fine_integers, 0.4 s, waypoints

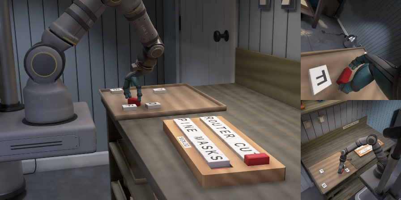R 346 293 38, 0 0 -100, -43 90 0, 55, tips 12 6 104, 17 73 105, 4 73 105. Base. Camera 91 -1162 369, 21 95 -23, 98 -22 -3
34622,29347,3755,6910,-30617,-9,5462,1247,559,10446,1738,7304,10540,370,7256,10530,0,0,0

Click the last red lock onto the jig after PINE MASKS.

34674,29320,2909,6911,-30626,-8,4416,1247,1059,10446,1738,6804,10540,370,6756,10530,0,9,0
